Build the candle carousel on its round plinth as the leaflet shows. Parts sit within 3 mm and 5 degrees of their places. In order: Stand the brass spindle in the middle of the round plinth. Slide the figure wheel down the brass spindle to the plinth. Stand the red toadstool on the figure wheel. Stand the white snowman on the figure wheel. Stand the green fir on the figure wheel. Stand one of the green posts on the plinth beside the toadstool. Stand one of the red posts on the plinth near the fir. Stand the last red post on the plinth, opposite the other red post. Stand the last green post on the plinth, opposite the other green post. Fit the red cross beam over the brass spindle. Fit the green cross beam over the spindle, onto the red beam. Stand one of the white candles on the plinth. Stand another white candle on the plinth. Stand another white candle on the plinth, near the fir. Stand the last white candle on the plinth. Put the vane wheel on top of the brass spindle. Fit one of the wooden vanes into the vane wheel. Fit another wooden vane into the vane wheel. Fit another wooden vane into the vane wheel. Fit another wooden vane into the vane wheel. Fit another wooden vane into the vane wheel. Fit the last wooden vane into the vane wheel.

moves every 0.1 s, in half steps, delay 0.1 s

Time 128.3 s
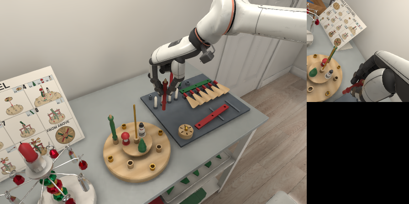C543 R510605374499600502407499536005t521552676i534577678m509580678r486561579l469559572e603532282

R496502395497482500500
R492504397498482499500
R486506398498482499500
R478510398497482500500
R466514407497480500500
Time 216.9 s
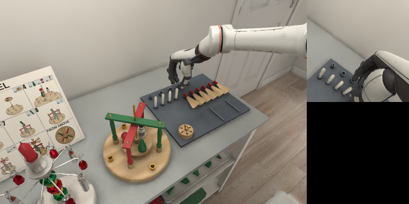C543 R528631424497600503445496584024t521543677i533589678m509589678r486557594l470556585e593537307

hold
R501514498
R501530498
R500536497
R500532500
R501530498
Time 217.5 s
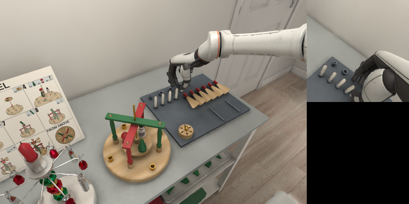C543 R528638424497600503445496583024t521543677i533589678m509589678r486557594l470556585e592538309

R501522498
R501510498
hold
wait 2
Rt500505500i500496500m500495500
hold
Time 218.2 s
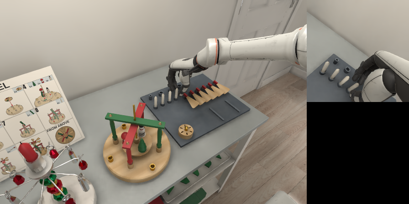C543 R528642424497600503445496584024t521544677i533589678m509589678r486557594l470556585e591538310

Rt500505500i500495500m500495500
Rt500504500i500495500m500495500
Rt500504500m500495500
Rt500504500i500495500m500495500
Rt500504500i500495500m500495500
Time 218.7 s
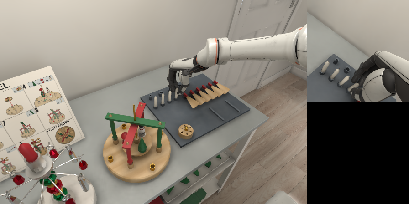C543 R528642424497600503445496584009t521551677i533582678m509580678r486557594l470556585e591538310

Rt500504500i500495500m500495500
Rt500505500i500495500m500495500
Rt500502499i500499499m500499499
Rt500506498i499498499m500499499r500500497l500500498
Rt501507497i499498498m500498498r500500496l501500496
